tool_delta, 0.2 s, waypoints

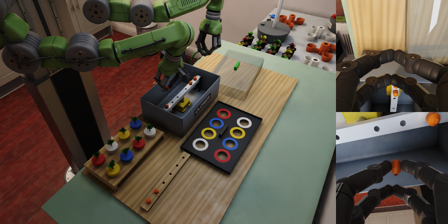R -30 626 785, -21 95 22, -72 0 -69, 9, tips 18 -7 147, 18 18 147, -18 6 145, -18 -5 145. L 151 613 979, -12 98 -17, 82 0 -57, 0, tips 18 8 141, 18 -3 143, -18 -6 142, -18 4 142. Base. Camera 774, -2 71 71, 100 3 0

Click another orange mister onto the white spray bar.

R518510493506500519491t500508497i500485495m500492497r500508497 L500501500t500505502i500496503m500497502r500503502 B500500500
